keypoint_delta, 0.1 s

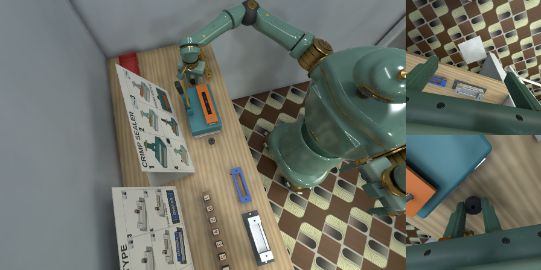R -60 830 609, 1 100 1, -96 0 27, 26. L 415 598 77, 0 100 0, 39 0 -92, 110. Base. Camera 876, -2 93 37, 100 2 0

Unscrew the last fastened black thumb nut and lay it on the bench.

R501522500474500505524500491 L500500500 B500500500
